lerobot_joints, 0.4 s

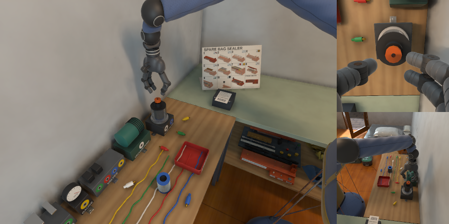R joints 117 12 -121 79 -71 31 154, 884 -27 256, -1 0 -100, 100 1 -1, 42, tips 0 -35 176, 15 29 177, -15 29 177. Torso joints 680. Camera 399 528 725, 46 -61 -64, -82 -58 -5
{"j1.pos": 117.4, "j2.pos": 12.3, "j3.pos": -120.7, "j4.pos": 79.4, "j5.pos": -71.5, "j6.pos": 30.6, "j7.pos": 154.3, "grip.pos": 28, "thumb_x.pos": 0.0, "thumb_y.pos": -35.5, "thumb_z.pos": 175.9, "index_x.pos": 15.2, "index_y.pos": 29.1, "index_z.pos": 177.2, "middle_x.pos": -15.2, "middle_y.pos": 29.1, "middle_z.pos": 177.2, "t1.pos": 680.2}

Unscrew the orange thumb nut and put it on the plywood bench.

{"j1.pos": 116.2, "j2.pos": 12.5, "j3.pos": -120.0, "j4.pos": 79.1, "j5.pos": -71.6, "j6.pos": 29.6, "j7.pos": 157.6, "grip.pos": 31, "thumb_x.pos": 0.0, "thumb_y.pos": -35.5, "thumb_z.pos": 176.9, "index_x.pos": 15.2, "index_y.pos": 34.1, "index_z.pos": 178.2, "middle_x.pos": -15.2, "middle_y.pos": 34.1, "middle_z.pos": 178.2, "t1.pos": 679.9}
